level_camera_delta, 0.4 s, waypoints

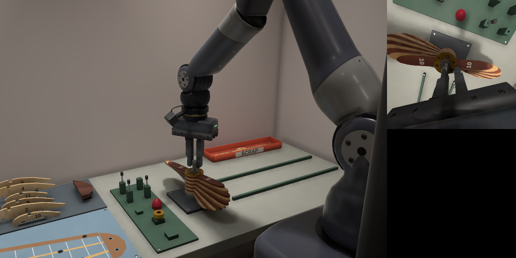R 2 375 897, 0 100 0, -90 0 43, 15. Base. Camera 476, 0 30 95, 100 0 0

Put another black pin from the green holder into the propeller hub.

R457460489500500500500 B500500500
